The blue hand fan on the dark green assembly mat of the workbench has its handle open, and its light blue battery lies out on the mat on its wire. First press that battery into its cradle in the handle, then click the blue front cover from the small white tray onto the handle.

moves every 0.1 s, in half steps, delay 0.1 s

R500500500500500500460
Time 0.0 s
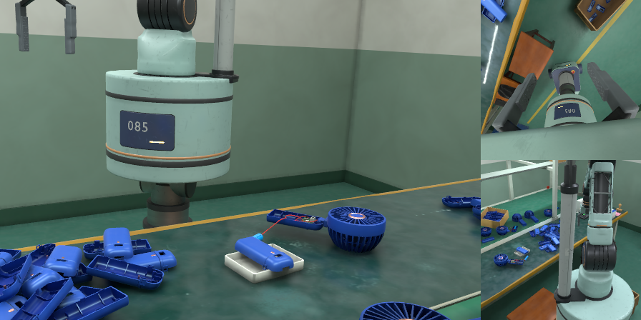C514 R416512483500600500403500524080e440393553

R512506497500490500460
R531516489500476500460
R554530481500456500500
R575540472500438500460
R587548469500428500480
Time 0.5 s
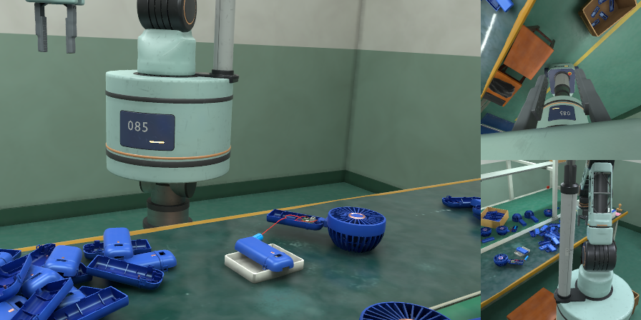C514 R422516480500600500400500505035e440394551

R593550467500424500500
R594550469500424500500
R595550466499424498500
R593550467499426498500
R593552467499426498500
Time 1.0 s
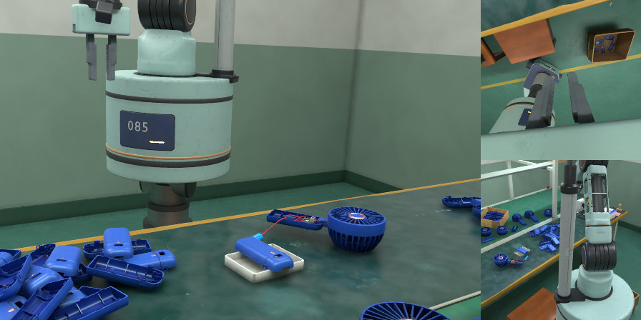C514 R446529472500600500419500441019e443402538

R593550467498424501500
R593550467498424501500
R593550467500424500500
R593552467500424500500
R592550465499424498500
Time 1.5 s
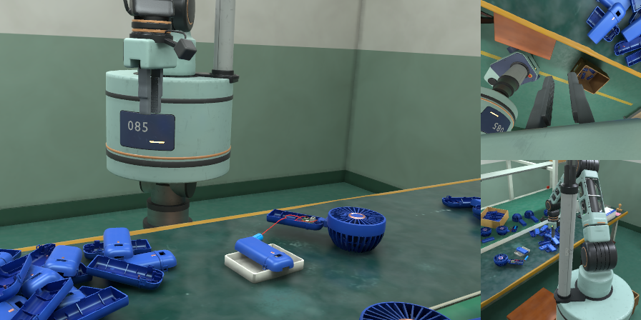C514 R466540465500600501463500407019e446410528

R593550467499424498500
R593550467499426498500
R593552467500426500500
R593552467500426500500
R593556467500426500500
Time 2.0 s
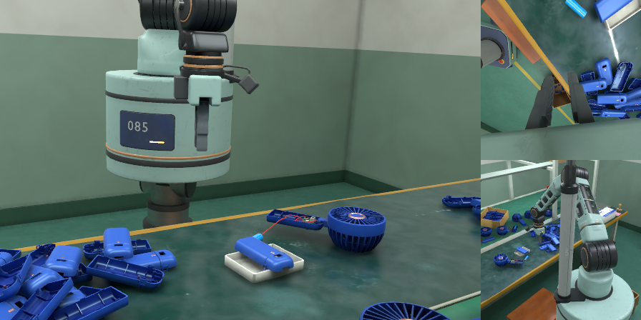C514 R488553456500600501524501403019e452425515

R587564469499428498500
R581574473497428499500
R563580475497436499500
R547582484499446498500
R531570489499460498500
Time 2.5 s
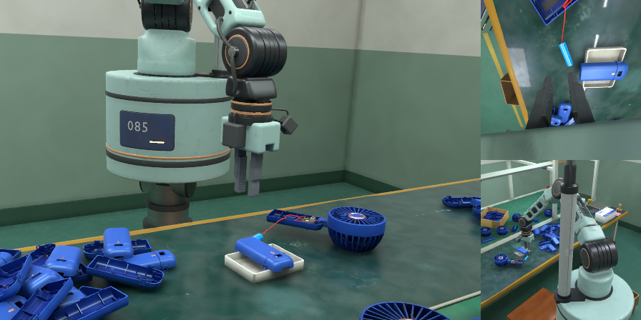C514 R507570450500600500573500432019e460444504

R520554494500472500500
R512532497498484501500
hold
R499502498
hold
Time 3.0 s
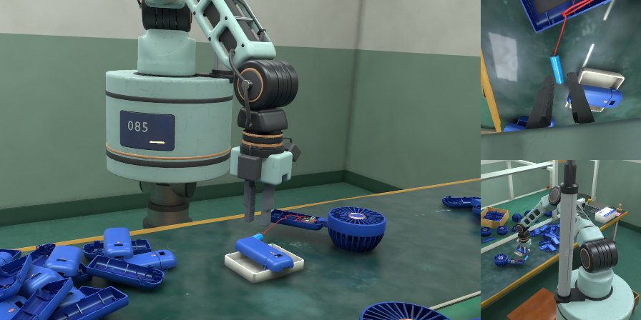C514 R510579448499600500584500446019e464456500

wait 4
R498498501
hold
hold
hold
R497514502
R493528504501500497500
R492536506
R492530503
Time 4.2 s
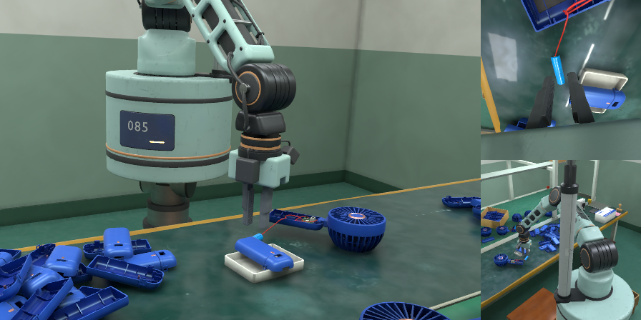C514 R510581449500600500584500445019e463457500

R496524501
R500520500
R500514500
hold
hold
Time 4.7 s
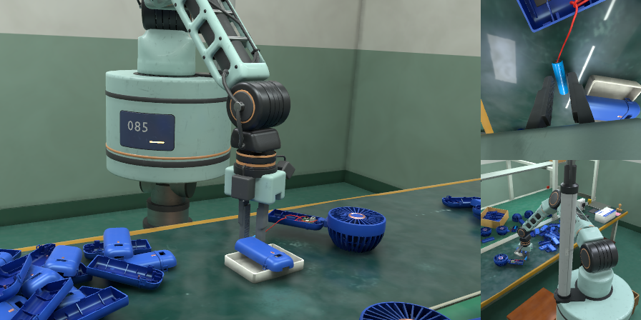C514 R509588449501600500584499445019e463461499

R498498501500500500481
hold
hold
hold
hold
hold
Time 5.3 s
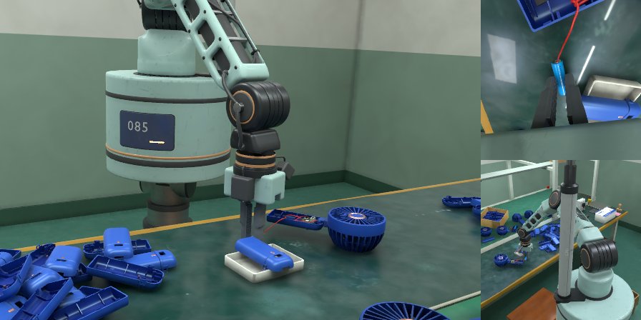C514 R509588449501600500584499445011e463461499

hold
hold
R505474504500514500500
R509450511500530500500
R517436518500550500500
R522444526500564500500
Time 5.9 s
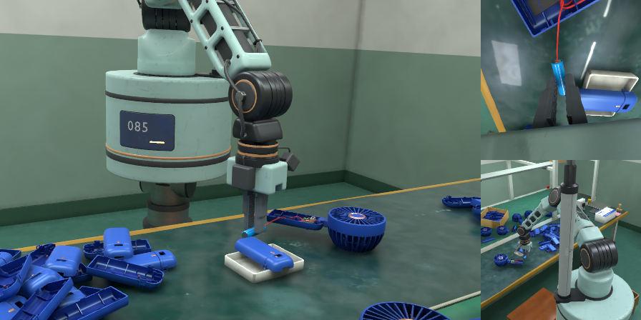C514 R510582450501600500576499435010e464457500

R528466527500572500500
R530486531500576500500
R528500532500578500500
R530504531500578500500
R528502532500576500500
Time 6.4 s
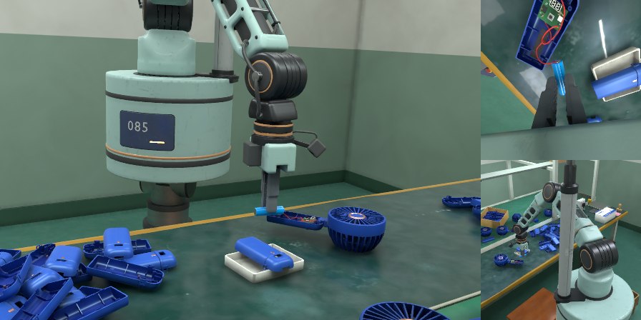C514 R516577457501600499526499404010e473447505

R528502532500576500500
R526502528500570500500
R522502526500562500500
R518500519500546500500
R512500514500532500500
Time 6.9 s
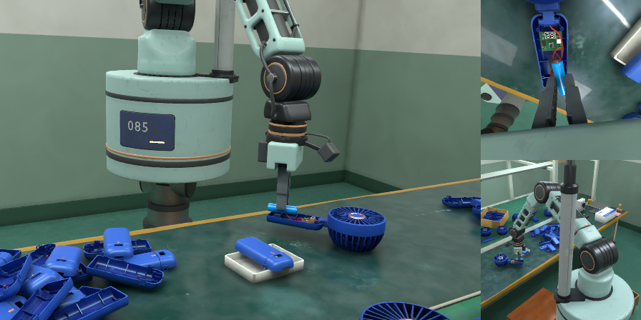C514 R522577463500600499470499405010e484443510

R506500508500518500500
hold
hold
hold
R502508499499500496500
R504516499500500493500
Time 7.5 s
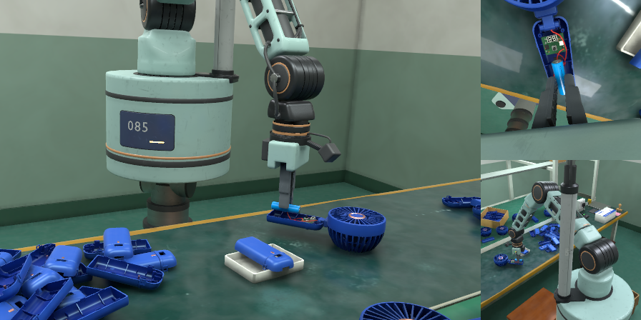C514 R523577465500600499460499408010e487442511

R504522499
R504518499
R503516501498500497500
R500514500497500495500
R498510501496500491500
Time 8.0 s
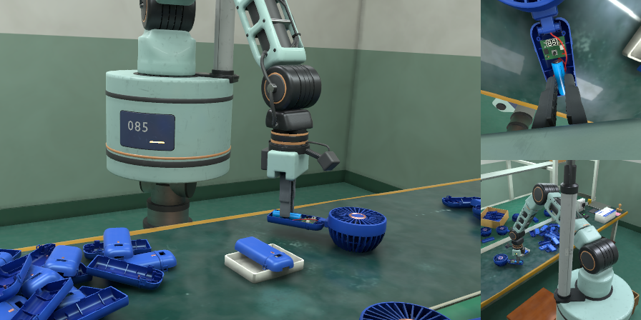C514 R524582464504600499460500408010e486446509

R498508501496500491500
R500508500496500491500
R500508500496500491500
R501508502495500489500
R500506500495500489500
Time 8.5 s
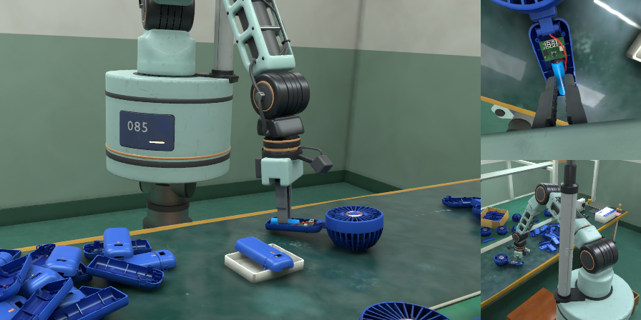C514 R524584464511599496460500408010e483446508

R500508500497500492500
R499510498498500494500
R499514498
R499518498
hold
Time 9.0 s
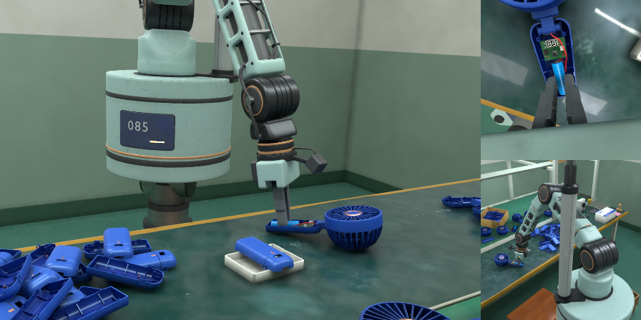C514 R525586465518598493460501408010e479447506

R499518498
hold
hold
R497506499
R494498499498500501510
R494496499498500501504
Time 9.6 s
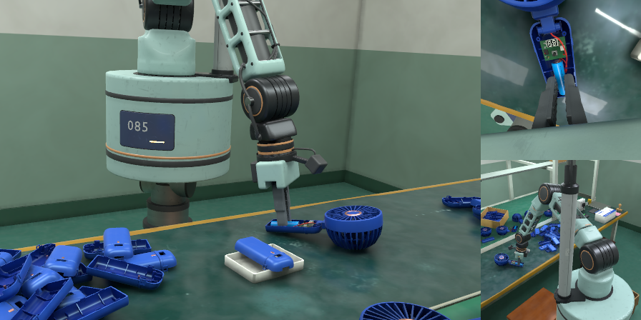C514 R524586465517598493460501408010e479447506

R496494501
R498484501
R496472501
R488456493501504502500
R483448482504510502535
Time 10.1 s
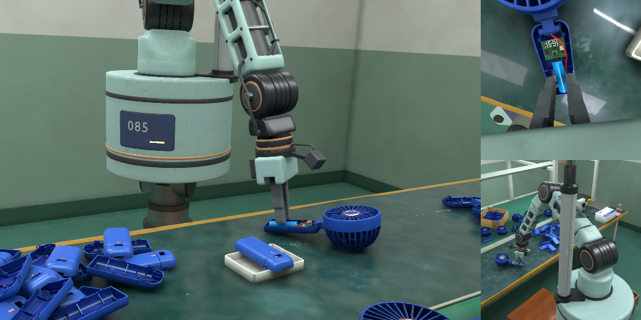C514 R523583464517598492460500408014e478444507

R477446455505520504500
R471452435507530507500
R471468421508536512500
R475484416508540512500
R478494412508540512500
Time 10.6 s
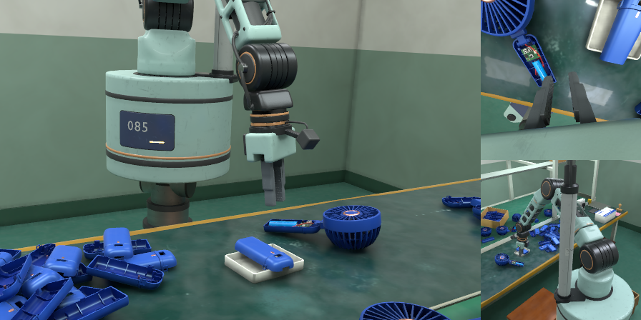C514 R518572453511599494444501417032e476441508

R478498412509540511500
R479504418508536509500
R481514428506530508500
R486522447504520507500
R491526465501512504500
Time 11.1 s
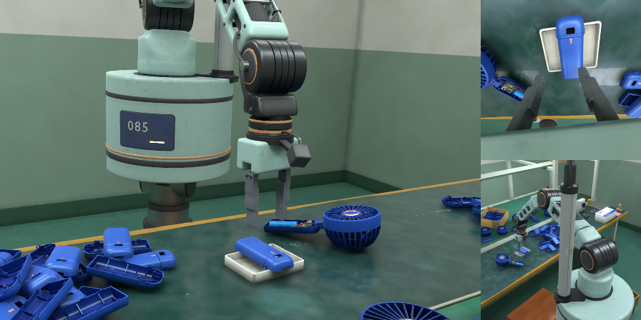C514 R513572434502600499422501438049e480456504

R496518483
R498508494
R499500498500500500500
R500500500
hold
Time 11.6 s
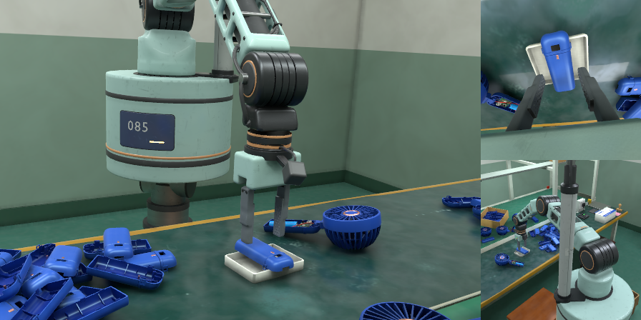C514 R512576429500600500419500442049e482464502

R501502502
R500514500
R502530499
R502536499
R500530500
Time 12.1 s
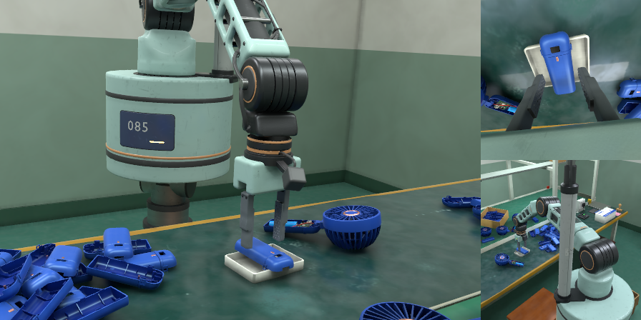C514 R512579429500600500419500442049e482466502

R500518500
hold
hold
R499500503500500500486
hold
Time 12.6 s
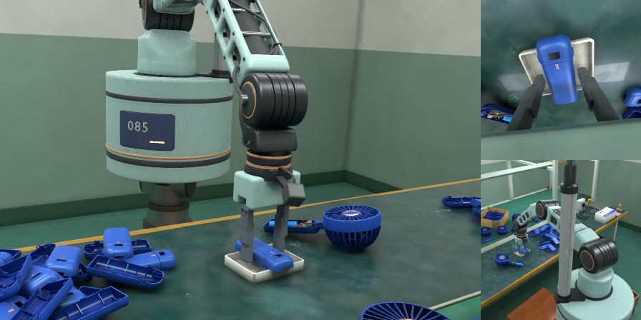C514 R512583429500600500419500442049e482470501

hold
R500498500
hold
R500498500500500500492
hold
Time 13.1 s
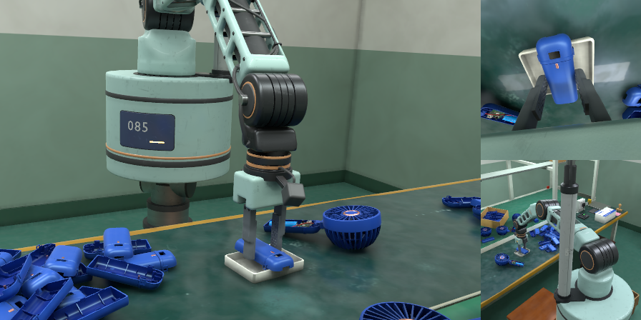C514 R512583429500600500419500442039e482470501

hold
R503478508499498498504
R507456517499494498500
R514434536495484496500
R521434558494474494500
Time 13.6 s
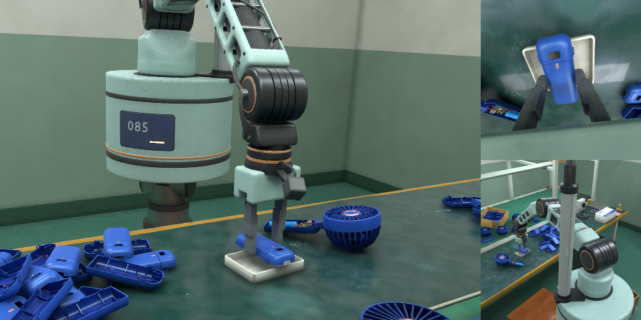C514 R513578431501600499420500440039e482461503

R531452583494464492500
R535476599493458490500
R539494606492454488500
R538500604491454489500
R534512591494462492500
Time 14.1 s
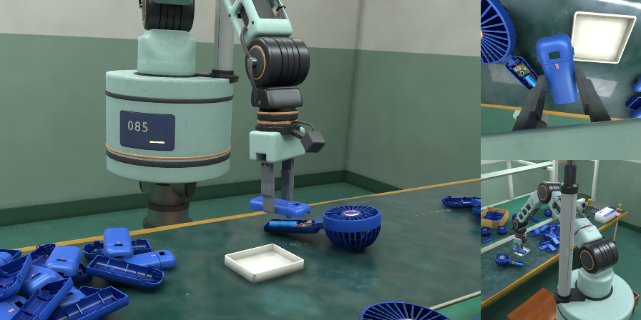C514 R521570451509599494443501418039e479440509

R528526571496470493500
R517534544498482497500
R508530523498490497500
R503520508
R502510503
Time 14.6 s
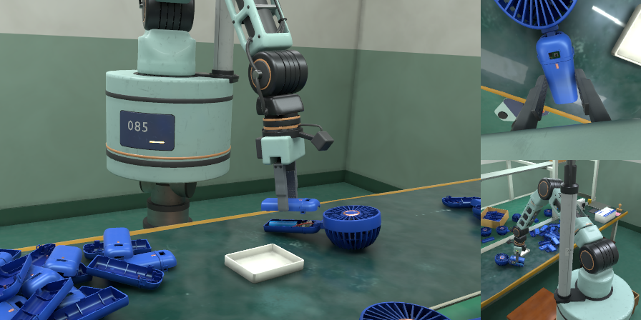C514 R525576464514599493459500409039e480440510

hold
hold
hold
R501508497499500498500
R501516494499500496500
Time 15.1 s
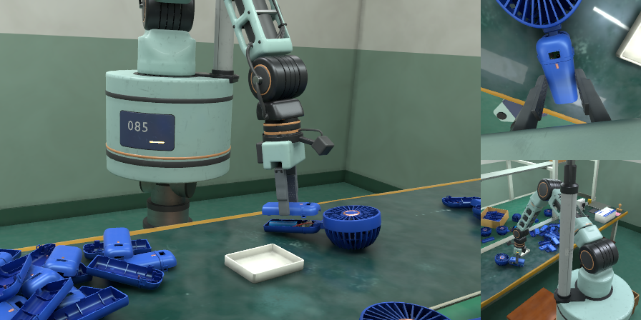C514 R526577464515599493459500409039e480441509

R501520494
R502516496
R504512499499498498500
R503510501
R500508500
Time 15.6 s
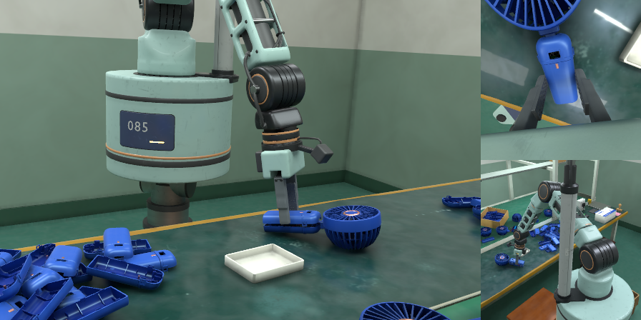C514 R526581463517598493460501409039e479444508

hold
hold
R498500501
R498500501500502500511
hold
hold
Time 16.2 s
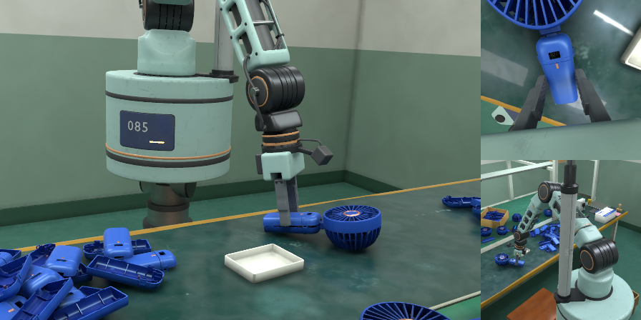C514 R526581463517598493460500408039e479445507

hold
hold
R500498500
R500496500
R493486504
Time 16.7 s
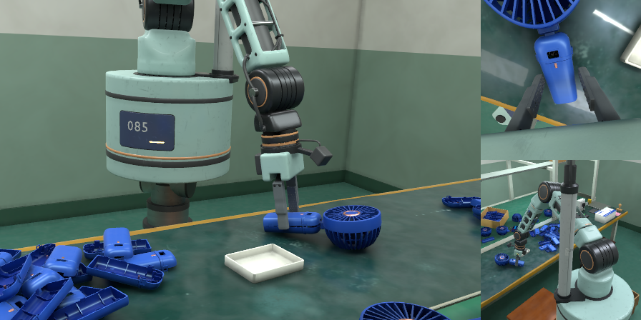C514 R526582463517598493459501409050e479445507

R488478508499500503460
R481484508501500504460
R479496509502500506460
R484504505502500503460
R491502501501500502476
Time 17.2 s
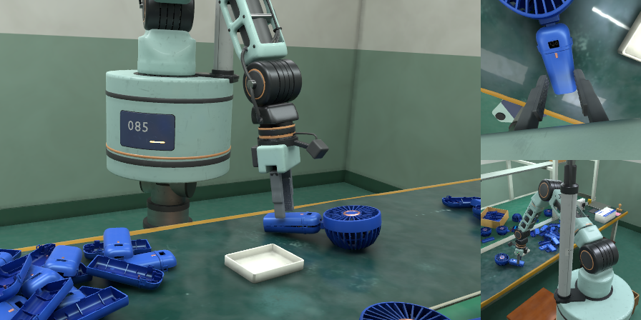C514 R523579465514599493460500409012e479441509

R497500499
R502498503
hold
hold
R500500500
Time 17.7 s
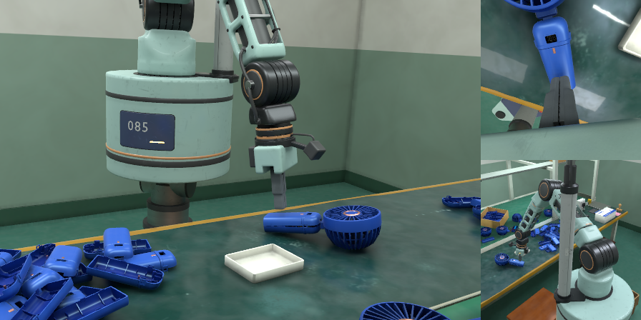C514 R522579465514599494460500409000e479441509

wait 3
R503508501
R503516501
R503520501
R499518503
R498516504
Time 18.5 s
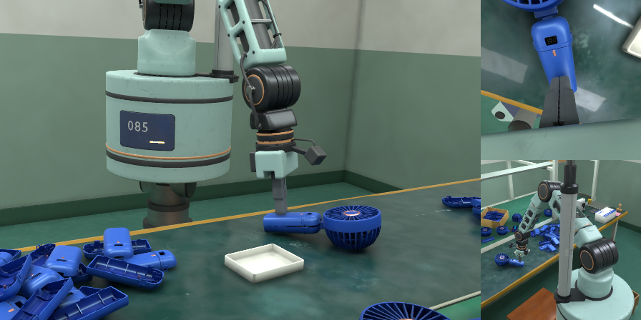C514 R523582465514599494460500409000e480444508

R494522506
hold
R494522506
hold
hold
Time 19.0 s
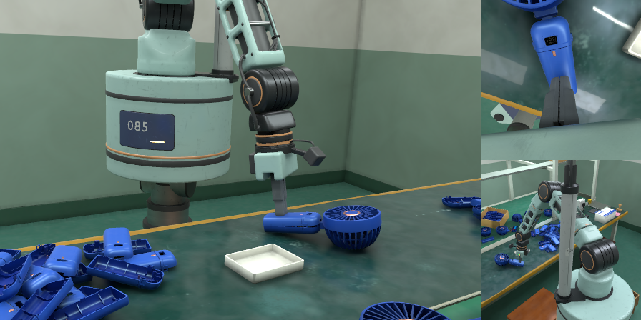C514 R523582465515599493460499409000e479444508

R491530508
R488538511
R486544512
R484550513
R484552513
hold
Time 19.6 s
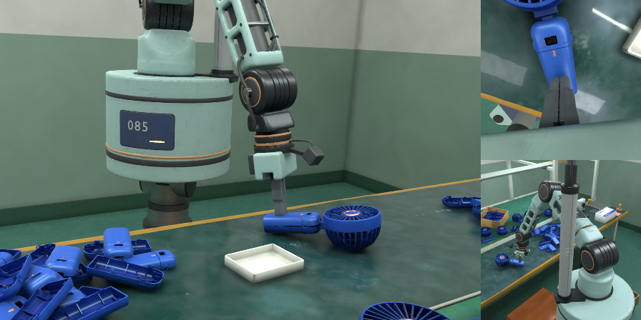C514 R523582465516598491459499409000e479444508

hold
R488538511
R493524507
R496510505
R501498502
R503494501
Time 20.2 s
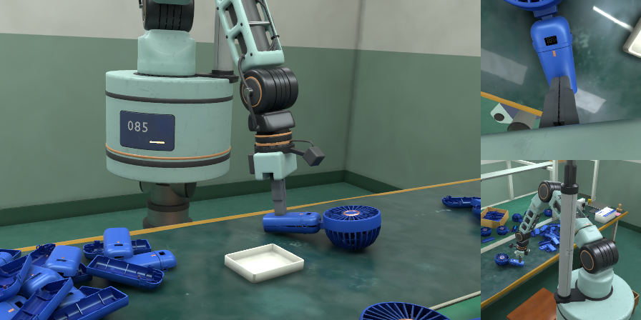C514 R523582465515599493460500409000e479444508

hold
hold
hold
R494500502
R492502503
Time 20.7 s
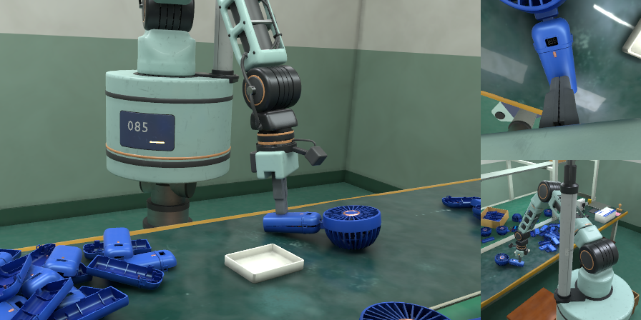C514 R523582465514599494460500409000e480443508

R491506504
R496510505
R496518505
R496522505
hold
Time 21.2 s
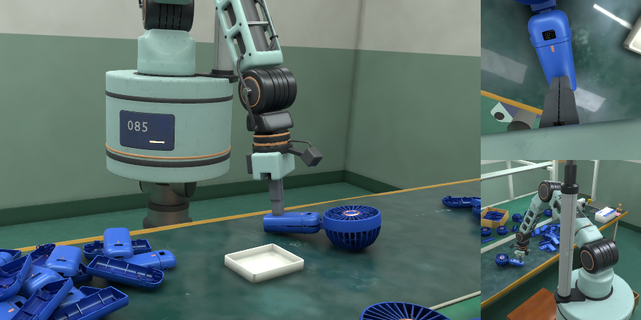C514 R521582465515599493459500409000e479443508

hold
R491530508
R488538511
R483544511
R482550512
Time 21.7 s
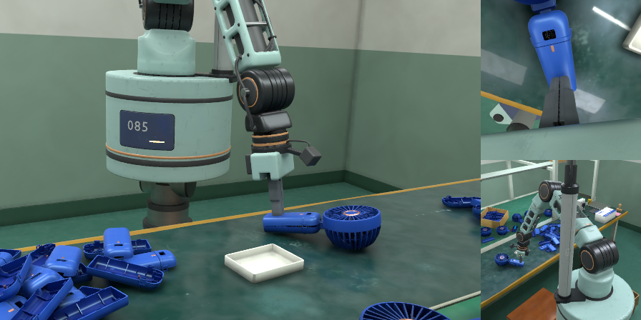C514 R521582465516598492459499409000e479443508

hold
R483552514
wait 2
R488538511
R493524507
R499508503
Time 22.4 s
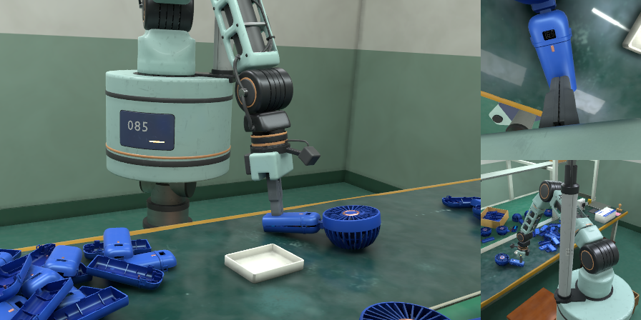C514 R521582465516598492460499409000e478443508

R503496501
R504494499
hold
R503498501
hold
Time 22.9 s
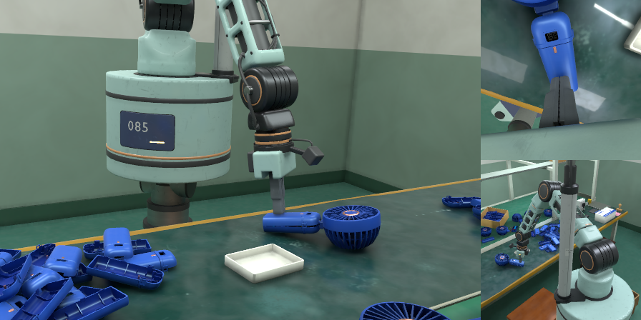C514 R522582466514599494460500408000e479443508

hold
hold
hold
R501498497
R502500499
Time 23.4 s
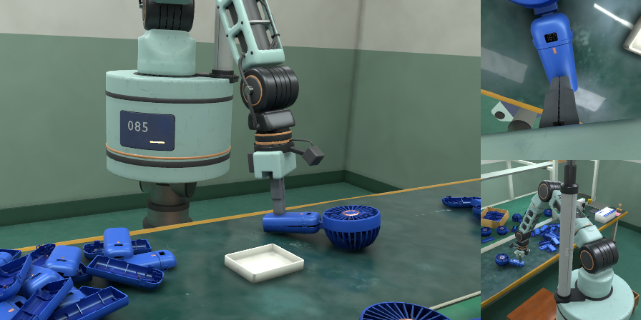C514 R522582465514599494460500409000e479443508

R503504501
R499512503
R497516502
R493522504
hold
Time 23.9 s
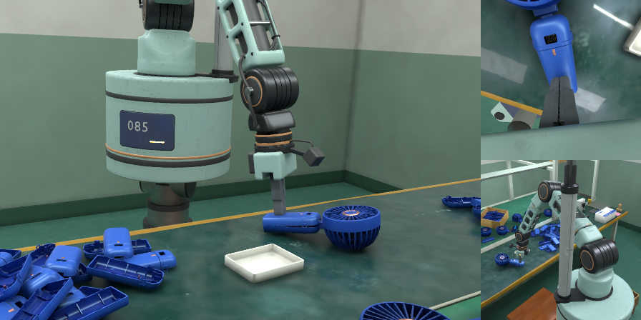C514 R522582465515599493460500409000e479444508

hold
R488530508
R485538510
R483544511
R482550512
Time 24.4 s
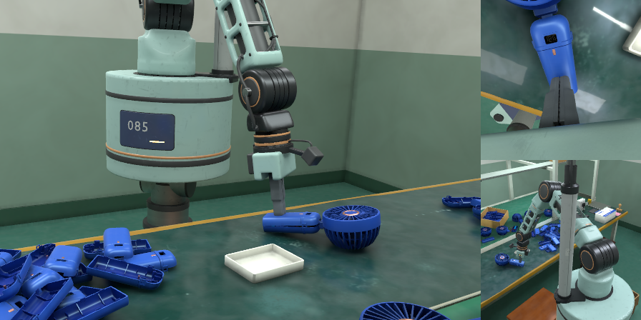C514 R522582465516598492460499409000e479444508

R480552513
hold
hold
R488538511
R493524507
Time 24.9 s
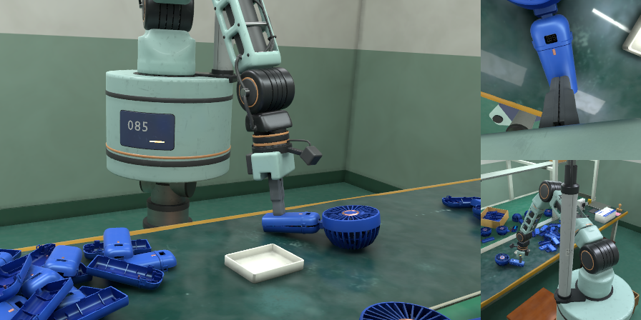C514 R522582465517598491460499408000e478444508

R498510504
R503498501
R503494501
hold
hold
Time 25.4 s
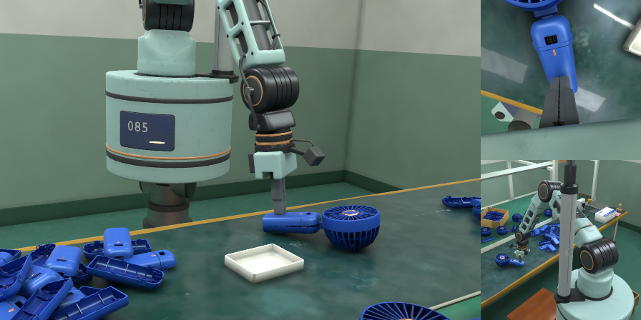C514 R522582465514599494460500409000e479443508

hold
hold
R505498497
R508498497
R506504498
R501512502
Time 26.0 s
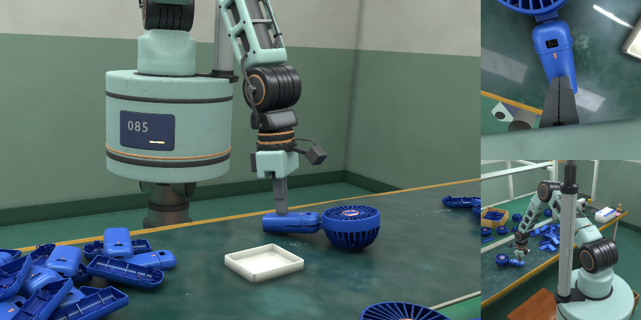C514 R523581465514599494460500409000e480443508

R497518502
R493522504
hold
hold
R488532508
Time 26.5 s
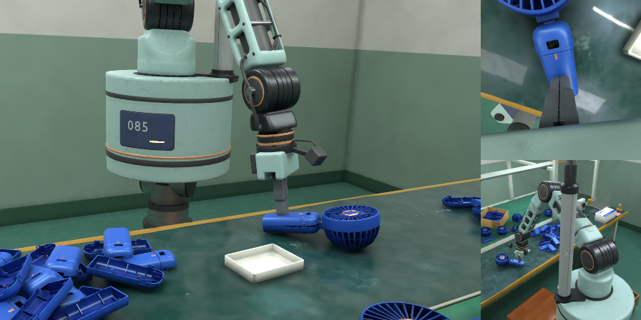C514 R523582465515599493460500409000e480444508

R485540510
R482546512
R480552513
R478554514
hold
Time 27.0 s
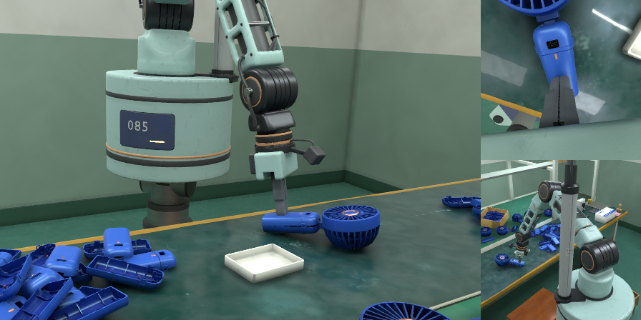C514 R523582465517598491460499409000e479444508

hold
R485540510
R490524507
R497510502
R502498499
R503494498
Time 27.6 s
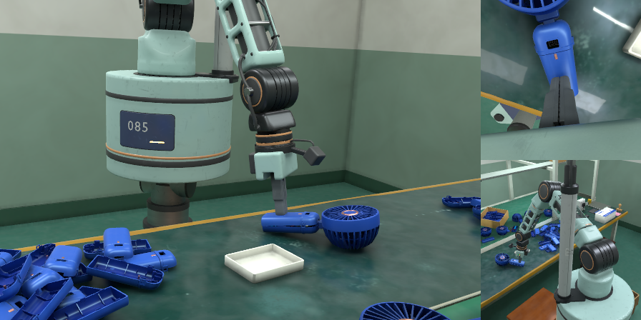C514 R523582465515599493460500408000e479444508

hold
hold
hold
hold
hold
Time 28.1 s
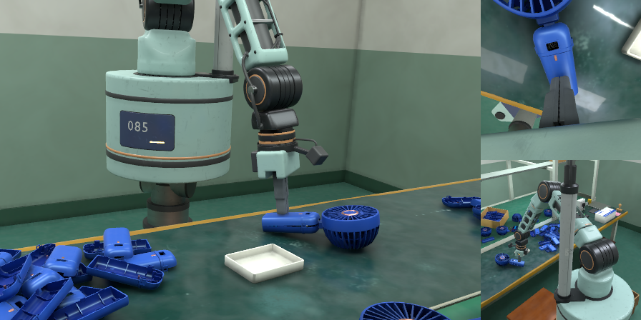C514 R523581464514599494460500409000e480443508

hold
R491500501
R482502502
R483508504
R491514504
R494518506
